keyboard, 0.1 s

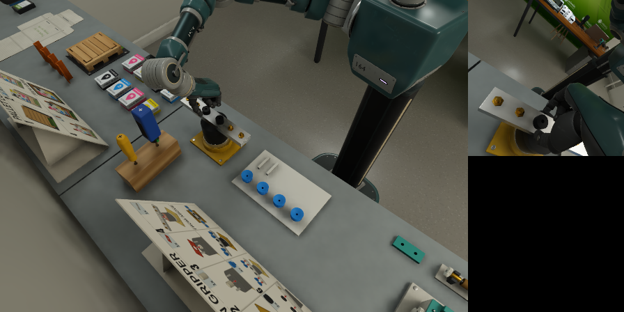R -119 618 603, 1 100 -2, 76 0 65, 18, tips 15 24 124, 15 70 126, 6 43 72, -10 40 64, -21 39 58. Base. Camera 765, -5 82 57, 100 6 0

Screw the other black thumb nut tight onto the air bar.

> s1 q11 x1 ring 0 0 1
